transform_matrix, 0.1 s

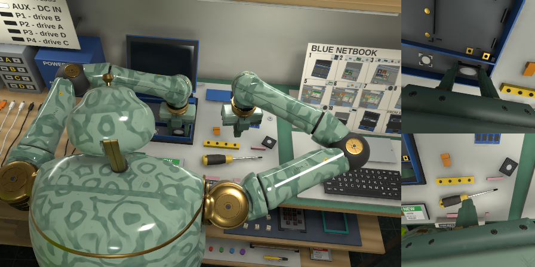R 402 -274 974, 6 1 -100, 17 -99 0, 0. L 465 -83 872, 0 -1 -100, 0 -100 1, 43. Base. Camera -260 -186 1842, 60 2 -80, 8 -100 3
right matrix: 0.984 0.170 0.055 0.402 0.169 -0.985 0.012 -0.274 0.056 -0.003 -0.998 0.974; gripper: 0.000
left matrix: 1.000 0.002 0.002 0.465 0.002 -1.000 -0.007 -0.083 0.002 0.007 -1.000 0.872; gripper: 0.043
base: 0.000 0.000 0.000

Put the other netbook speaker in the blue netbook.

right matrix: 0.984 0.170 0.054 0.403 0.169 -0.985 0.012 -0.274 0.055 -0.003 -0.998 0.973
left matrix: 1.000 0.005 0.006 0.469 0.005 -1.000 -0.004 -0.083 0.006 0.004 -1.000 0.869; gripper: 0.033
